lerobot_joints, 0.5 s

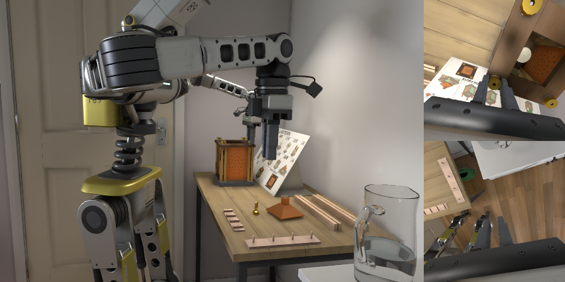R joints 92 49 -82 101 -87 99 29, 449 -223 1087, 0 0 -100, 38 -92 0, 16. L joints 29 105 -48 96 -78 71 -153, 303 558 999, 0 0 -100, -53 85 0, 23. Torso joints 485. Base. Camera 496 -850 1199, -26 95 -14, 96 27 2
{"right_j1.pos": 91.8, "right_j2.pos": 49.4, "right_j3.pos": -81.8, "right_j4.pos": 101.0, "right_j5.pos": -86.8, "right_j6.pos": 99.1, "right_j7.pos": 29.4, "right_grip.pos": 14, "left_j1.pos": 28.7, "left_j2.pos": 104.6, "left_j3.pos": -47.9, "left_j4.pos": 95.9, "left_j5.pos": -78.3, "left_j6.pos": 70.8, "left_j7.pos": -153.2, "left_grip.pos": 21, "t1.pos": 485.3, "forward.pos": 0.0, "left.pos": 0.0, "turn_left.pos": 0.0}

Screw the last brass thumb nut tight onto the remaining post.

{"right_j1.pos": 91.7, "right_j2.pos": 49.4, "right_j3.pos": -81.8, "right_j4.pos": 101.1, "right_j5.pos": -86.9, "right_j6.pos": 99.0, "right_j7.pos": 29.4, "right_grip.pos": 14, "left_j1.pos": 31.0, "left_j2.pos": 104.1, "left_j3.pos": -49.5, "left_j4.pos": 95.9, "left_j5.pos": -79.0, "left_j6.pos": 71.4, "left_j7.pos": -151.1, "left_grip.pos": 35, "t1.pos": 486.0, "forward.pos": 0.0, "left.pos": -0.1, "turn_left.pos": 0.0}
